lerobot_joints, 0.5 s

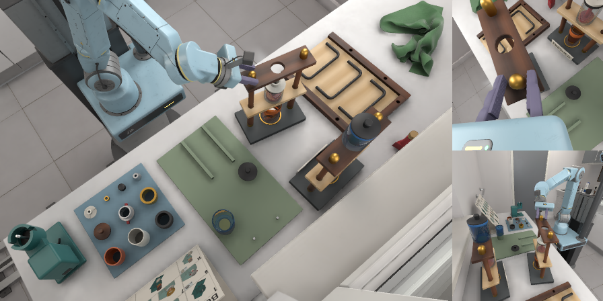R joints -68 9 -51 108 57 50 79, 497 289 319, 38 71 -59, 88 -47 1, 33. Torso joints 459. Base. Camera 853 -21 1055, -31 18 -93, 61 79 -5
{"j1.pos": -67.5, "j2.pos": 9.4, "j3.pos": -50.9, "j4.pos": 107.9, "j5.pos": 56.6, "j6.pos": 50.1, "j7.pos": 79.4, "grip.pos": 46, "t1.pos": 459.0, "forward.pos": 0.0, "left.pos": 0.0, "turn_left.pos": 0.0}

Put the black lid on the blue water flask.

{"j1.pos": -67.6, "j2.pos": 6.4, "j3.pos": -51.4, "j4.pos": 109.4, "j5.pos": 54.1, "j6.pos": 49.9, "j7.pos": 79.9, "grip.pos": 46, "t1.pos": 459.1, "forward.pos": 0.0, "left.pos": 0.0, "turn_left.pos": 0.0}
